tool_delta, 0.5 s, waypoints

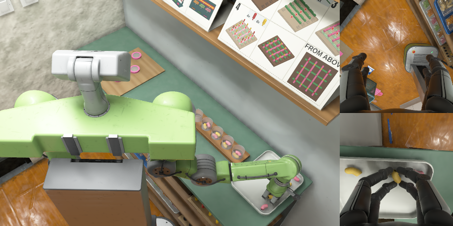R 414 1304 594, 0 100 0, -73 0 -68, 6, tips 19 -14 146, 18 8 146, -18 13 146, -18 -6 145. L -564 1266 848, 0 100 0, 100 0 -2, 126, tips 18 74 147, 18 -74 147, -18 -74 147, -18 74 147. Base. Camera 1333, -1 78 63, 100 1 0

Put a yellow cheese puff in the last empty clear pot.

R400469442500500499494t500509496i500487494m500489496r500509496 L500500500500500500500 B500500500
